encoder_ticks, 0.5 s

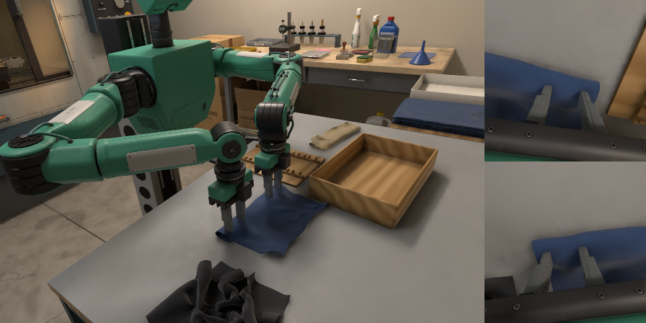R joints 86 67 -89 111 -92 89 -131, 528 -376 31, 0 0 -100, 11 99 0, 38. L joints 92 -12 -96 66 94 -85 71, 558 -214 30, 0 -1 -100, 11 99 -1, 39. Torso joints 501. Base. Camera 858 -877 514, -45 76 -48, 87 48 -6
3031,2816,1040,3305,999,3058,561,38,3090,1908,961,2796,3113,1083,2861,39,501,0,0,2048

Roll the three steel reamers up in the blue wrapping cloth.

3023,2844,1040,3357,994,3057,584,38,3089,1925,962,2871,3105,1084,2920,39,500,0,0,2048
